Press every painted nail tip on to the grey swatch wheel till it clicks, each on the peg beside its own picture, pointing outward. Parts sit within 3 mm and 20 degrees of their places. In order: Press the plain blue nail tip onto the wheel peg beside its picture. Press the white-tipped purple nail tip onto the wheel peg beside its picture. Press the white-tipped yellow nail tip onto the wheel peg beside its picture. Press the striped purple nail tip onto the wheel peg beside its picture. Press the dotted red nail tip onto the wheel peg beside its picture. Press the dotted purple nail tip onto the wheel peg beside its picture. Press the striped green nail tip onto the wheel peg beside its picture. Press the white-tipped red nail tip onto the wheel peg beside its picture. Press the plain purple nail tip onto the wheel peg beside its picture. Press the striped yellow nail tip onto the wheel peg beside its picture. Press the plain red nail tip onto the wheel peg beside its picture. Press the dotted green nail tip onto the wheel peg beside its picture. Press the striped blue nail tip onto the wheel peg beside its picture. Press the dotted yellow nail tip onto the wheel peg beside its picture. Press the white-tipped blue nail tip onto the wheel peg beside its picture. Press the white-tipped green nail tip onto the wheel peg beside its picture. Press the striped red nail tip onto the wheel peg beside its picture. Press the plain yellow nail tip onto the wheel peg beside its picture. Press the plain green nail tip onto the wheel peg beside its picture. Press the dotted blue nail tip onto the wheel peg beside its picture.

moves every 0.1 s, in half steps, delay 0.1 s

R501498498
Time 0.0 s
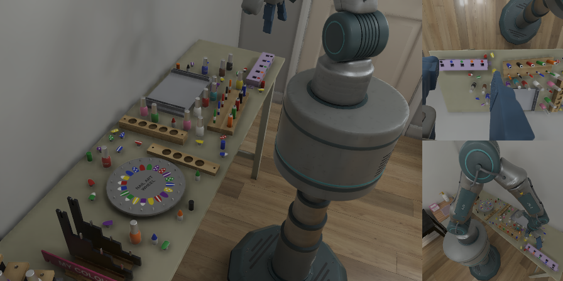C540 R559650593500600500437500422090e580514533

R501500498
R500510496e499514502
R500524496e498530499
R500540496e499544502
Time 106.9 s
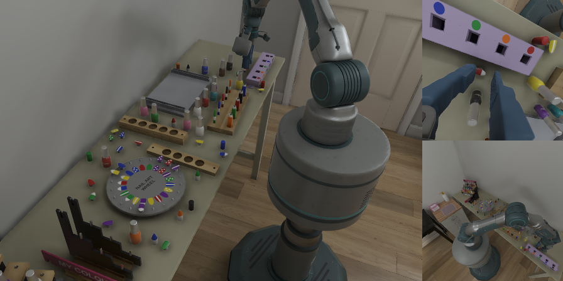C540 R547708627497599490470490405034e571580564

hold
hold
hold
hold
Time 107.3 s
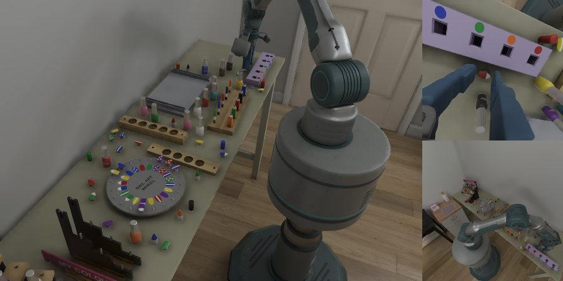C540 R547710629497600492466491406034e571583566

R499498497
R498498495
hold
hold
R499496497
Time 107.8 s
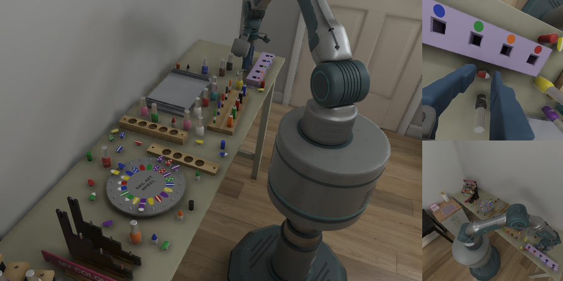C540 R547710629497600492467491406034e571582566

hold
R499498497
R501508498500506500500
R501520498500510500500
R500526496
R500524496
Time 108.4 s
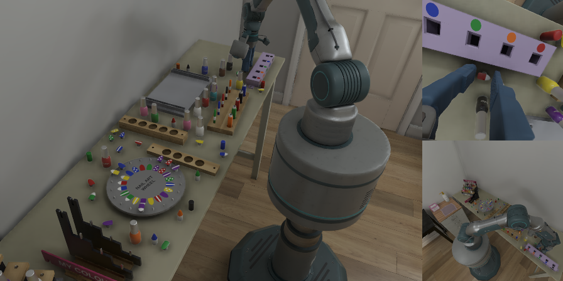C540 R547713629497600492463491408034e571584566

R500514496
hold
hold
hold
hold
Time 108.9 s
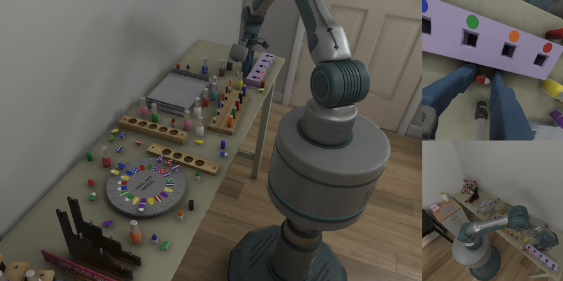C540 R547716628497600492463491408034e571586568

R501500498
R499504497
R500508496
R500506496
R501496498
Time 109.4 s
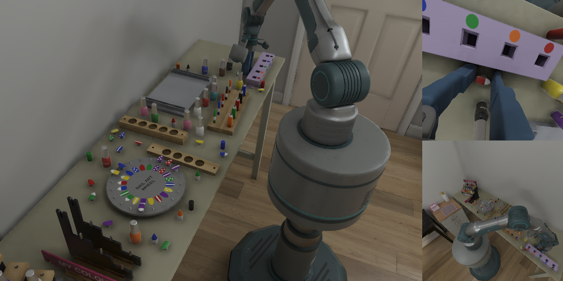C540 R547717628496600492463491408034e570586568

hold
hold
R500498496
hold
hold
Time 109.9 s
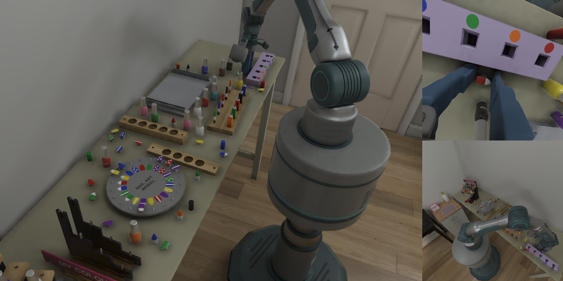C540 R547717628497600492463491408034e570586568

R503490499500502500500
R504486500500502500466
R504486500
hold
hold
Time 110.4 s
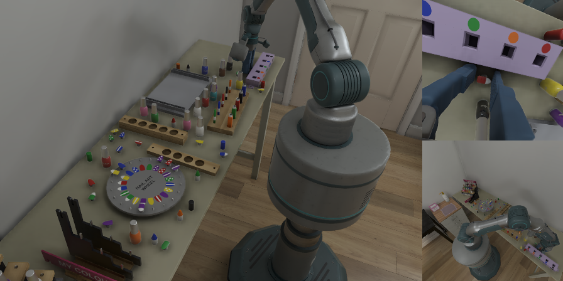C540 R547715629496600492462491408029e571585567

hold
hold
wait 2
R492464488500502500500
R484432473500504500500
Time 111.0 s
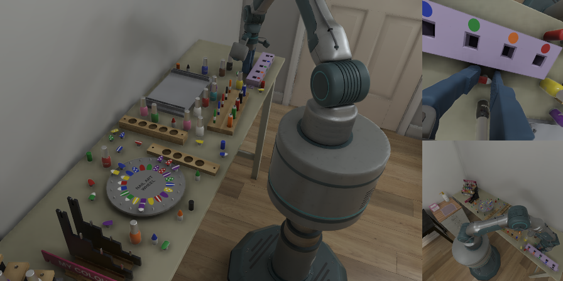C540 R547715629497600492462491408025e571585567

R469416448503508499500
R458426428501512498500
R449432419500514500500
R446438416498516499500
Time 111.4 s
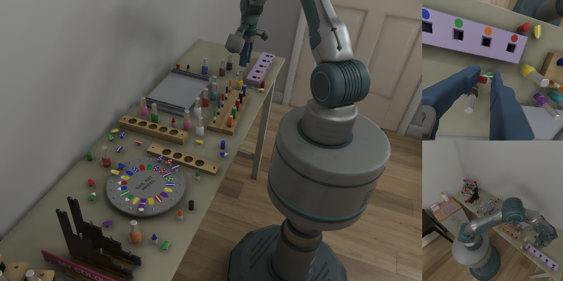C540 R540699618497600493455493411025e569569554

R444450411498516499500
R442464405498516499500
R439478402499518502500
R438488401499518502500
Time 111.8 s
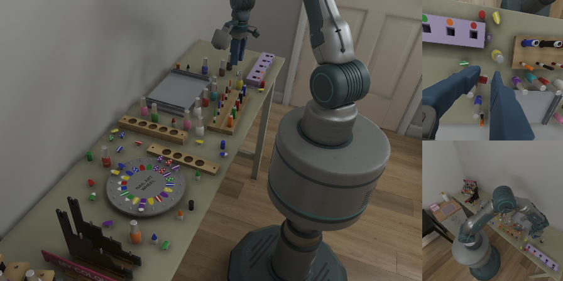C540 R530691602497600494447493416024e565562544

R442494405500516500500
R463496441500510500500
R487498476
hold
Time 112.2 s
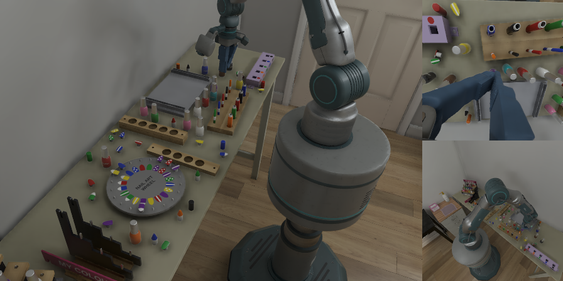C540 R519689584496600495437494422000e561557534

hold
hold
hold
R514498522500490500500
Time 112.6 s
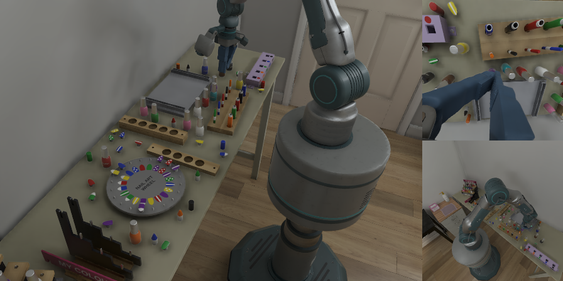C540 R519690585496600494437493422000e561557535

R528500550500478500534
R542510576500466500500
R549524586500462500500
R550538587500462500500
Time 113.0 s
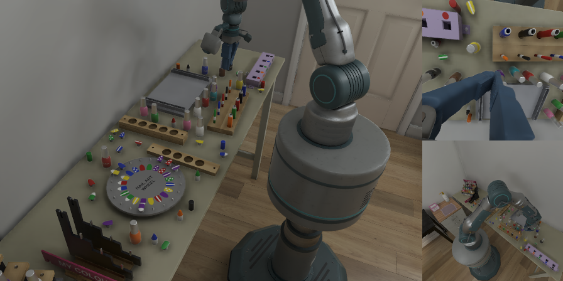C540 R524691594496600493449492414004e563560540

R548546583500464500500
R544558577500466500500
R539564568500468500500
R528556550502476501500
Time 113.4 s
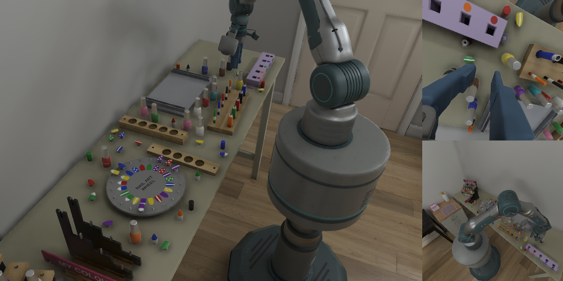C540 R533700611498600491473491404034e565571554

R517540530502486501500
R508518512
hold
R499498497
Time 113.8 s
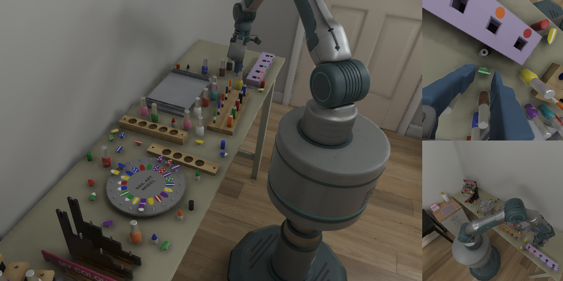C540 R538710619498600491485491402034e565579561

hold
hold
hold
R502514496
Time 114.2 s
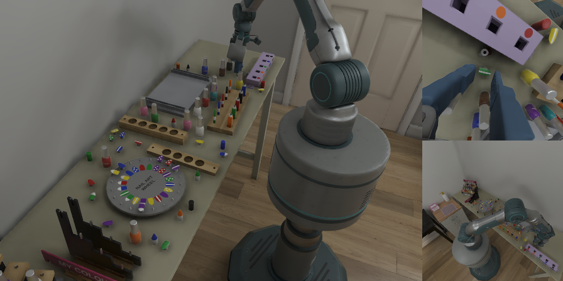C540 R538710619499600491484491402034e565579561

R502528496
R501528498
R499512502
hold
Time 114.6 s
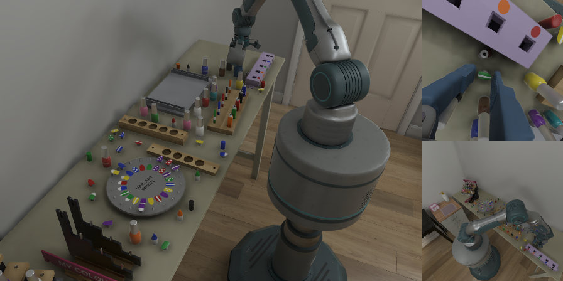C540 R538715620499600491484491402034e565582563

hold
R501496498500500500466
hold
hold
hold
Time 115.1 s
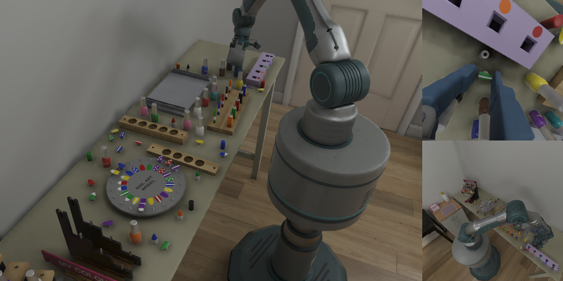C540 R538715620499600491484491402026e565583563

hold
hold
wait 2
R491466481500502500500
R483432461500504500500
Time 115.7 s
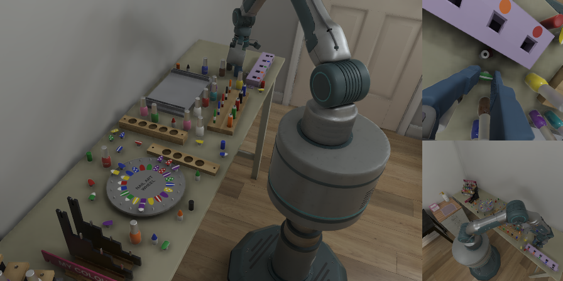C540 R538715620499600491484491402025e565583563

R473410444502506501500
R468416435500506500500
R462434425498508499500
R455454416498510499500
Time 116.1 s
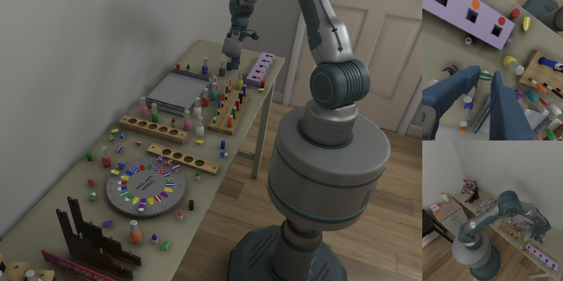C540 R532698608498600492480492402025e564570553

R451474405500512500500
R449484400500512500500
R448492397500512500500
R446492396499512502500
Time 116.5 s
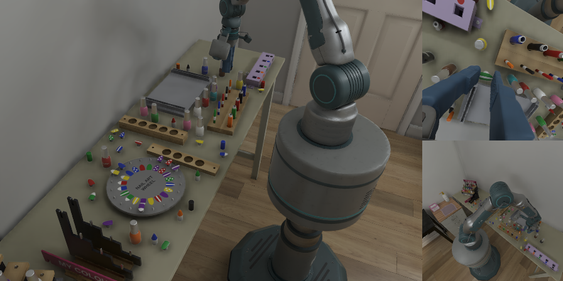C540 R522694589498600493472493404025e561561541

R446494396499512502500
R446494396497512501500
R448496397498510499500
R448498397500510500500
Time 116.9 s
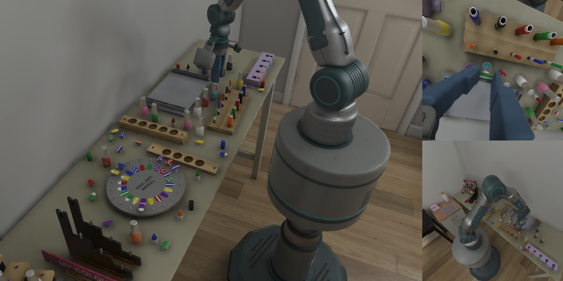C540 R510693568497600493464492407025e556556529

R448498397499512502500
R448498397499512502500
R447498399499512502500
R445498398499512502500
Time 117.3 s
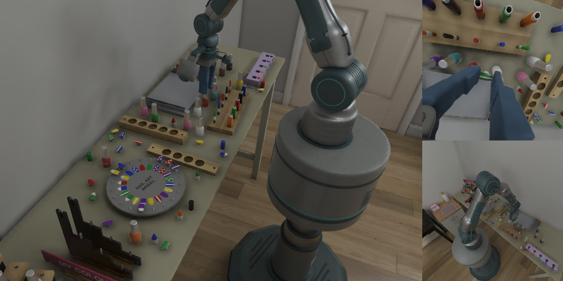C540 R500693547497600494456493410025e551554519

R445498398497512501500
R447498399497512501500
R447498399499512502500
R447498399499512502500
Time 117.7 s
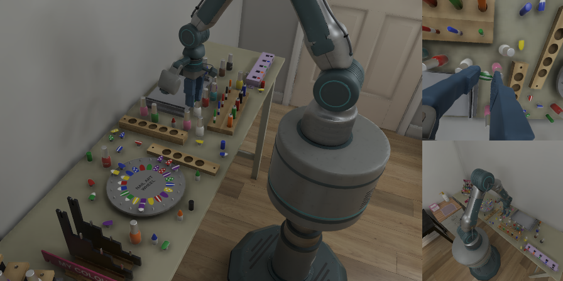C540 R488693526497600494448493415025e545553508

R447500399499512502500
R446504401497512501500
R446508401497510501500
R448508402499510502500
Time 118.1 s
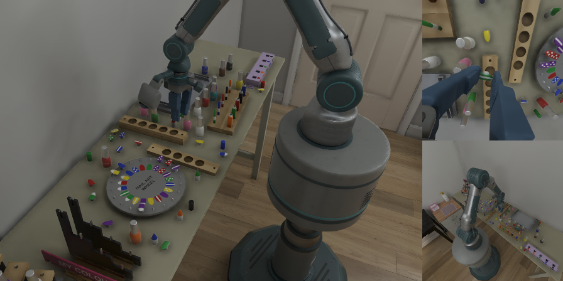C540 R477694506496600494441493420025e540555498

R448508402499512502500
R449508400499512502500
R447508399497512501500
R446508401497512503500
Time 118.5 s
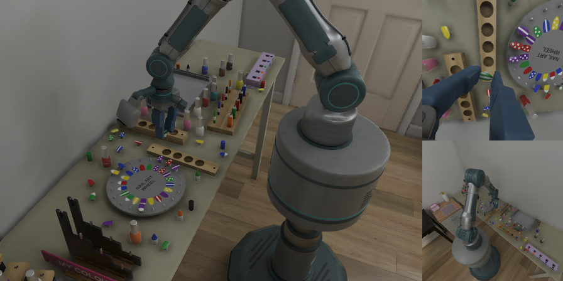C540 R466696485496600495435493425025e533559488

R448508402498512504500
R448508402499512502500
R449508400499512502500
R448508402499512502500
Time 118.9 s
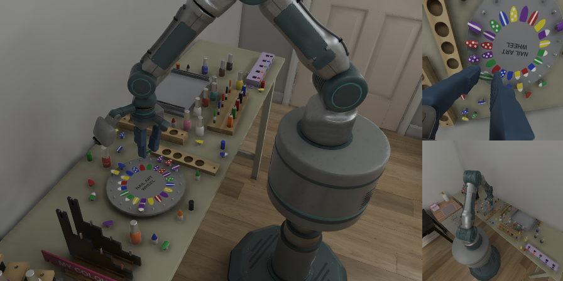C540 R455698464495600495428493431025e526565477

R448508402499512502500
R448506402499510502500
R450508402497510501500
R454510409497510503500
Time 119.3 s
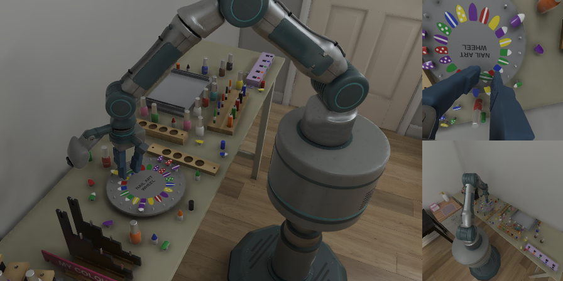C540 R444700444494600496423493437025e520574466

R464512431498508504500
R477510454499506502500
R492504479
hold
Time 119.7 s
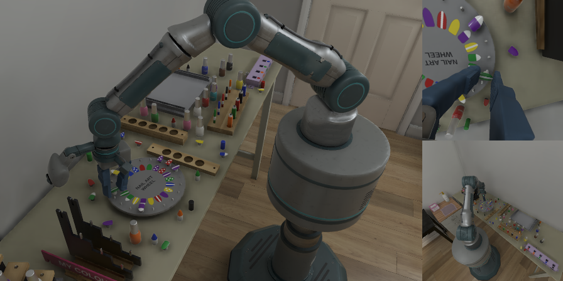C540 R437703430494600495419492441025e516582458

R502496501
hold
R502498501
R503504499500504500500
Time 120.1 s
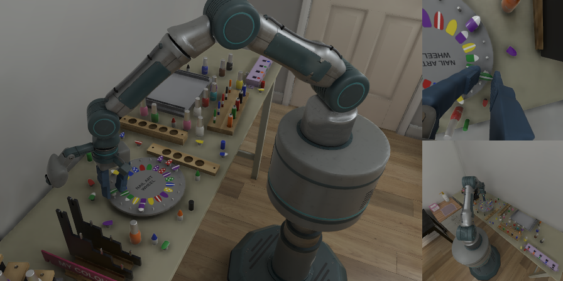C540 R437703430493600495419492441025e515583458

R503508499500506500500
R503506499
hold
hold
